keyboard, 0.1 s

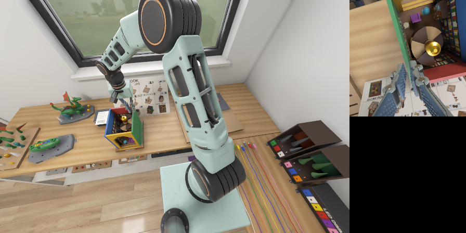R -259 543 432, 1 100 0, -99 1 -17, 10. Base. Head -10 55. Camera 1570, 0 82 57, 100 0 0

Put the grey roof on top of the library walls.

> d10 r8 w10 e1
